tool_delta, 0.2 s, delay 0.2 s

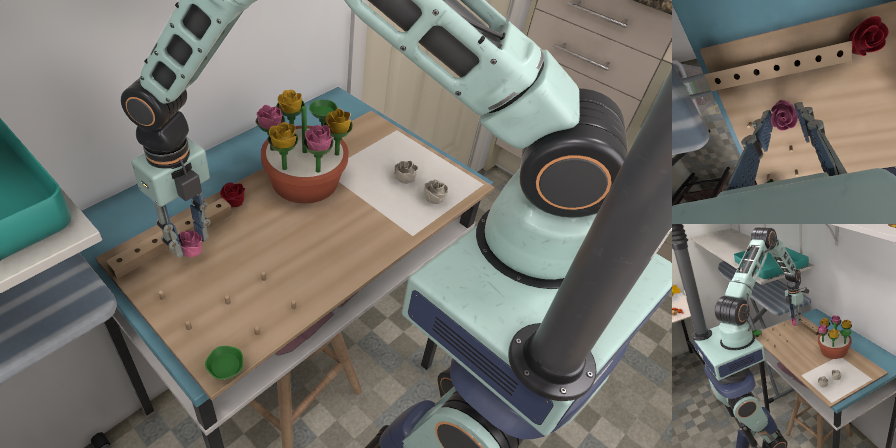R -231 723 664, 1 100 1, 69 -1 73, 41. Base. Camera 1586, 2 72 70, 100 -3 0

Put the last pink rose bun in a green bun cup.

R506549417500499499498 B500500500
